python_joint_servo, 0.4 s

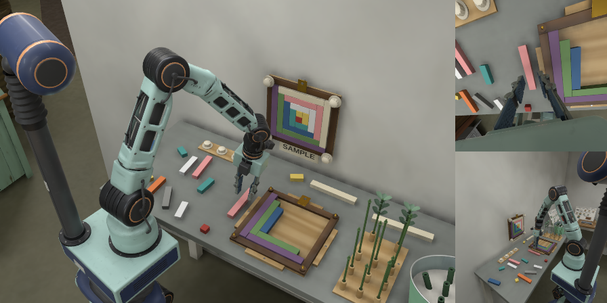R joints -3 25 -21 119 24 44 -47, 422 -63 85, -3 15 -99, 21 -96 -15, 35. Torso joints 379. Base. Camera -401 -804 1205, 54 53 -65, 68 -73 -3
arm.servo_j([-0.049, 0.436, -0.359, 2.081, 0.419, 0.768, -0.821])
arm.gripper.move(0.035)
torso.move(0.379)
base.move(0.000, 0.000, 0.000)

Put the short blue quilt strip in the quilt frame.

arm.servo_j([-0.314, 0.386, -0.299, 2.145, 0.366, 0.685, -0.528])
